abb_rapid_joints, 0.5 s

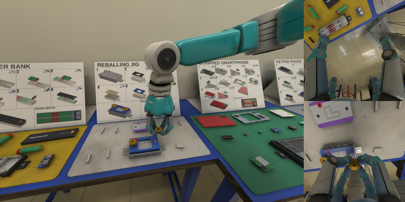R joints 66 50 -78 116 74 -81 -118, 373 -178 83, -1 0 -100, -95 -30 1, 19, tips 0 -17 123, 17 0 123, 0 16 122, -16 0 123. L joints 76 71 -60 116 -81 95 -28, 405 273 270, 0 0 -100, 0 -100 0, 126, tips 0 73 123, 73 0 123, 0 -73 123, -73 0 123. Torso joints 492. Base. Camera 158 -42 313, 79 -41 -45, -46 -89 0
T_ROB_R: MoveAbsJ [65.7,50.2,-77.8,116.1,73.8,-80.5,-118.0], vmax, fine, tool0;
T_ROB_R: g_MoveTo 18.9;
T_ROB_R: Set_thumb [0.0,-16.6,122.8];
T_ROB_R: Set_index [16.6,0.0,122.8];
T_ROB_R: Set_middle [0.0,15.7,122.2];
T_ROB_R: Set_ring [-15.6,0.0,123.2];
T_ROB_L: MoveAbsJ [76.3,70.9,-60.2,116.3,-81.3,94.8,-27.5], vmax, fine, tool0;
T_ROB_L: g_MoveTo 126.1;
T_ROB_L: Set_thumb [0.0,72.7,123.1];
T_ROB_L: Set_index [72.8,0.0,123.1];
T_ROB_L: Set_middle [0.0,-72.8,123.1];
T_ROB_L: Set_ring [-72.8,0.0,123.1];
Set_torso [491.6];
Set_base [0.0,0.0,0.0];

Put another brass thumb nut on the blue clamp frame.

T_ROB_R: MoveAbsJ [67.7,48.4,-80.5,114.5,74.0,-79.0,-142.0], vmax, fine, tool0;
T_ROB_R: g_MoveTo 4.2;
T_ROB_R: Set_thumb [0.0,-3.8,116.2];
T_ROB_R: Set_index [-2.4,-1.0,112.8];
T_ROB_R: Set_middle [0.0,-1.2,112.5];
T_ROB_R: Set_ring [4.4,-1.0,112.2];
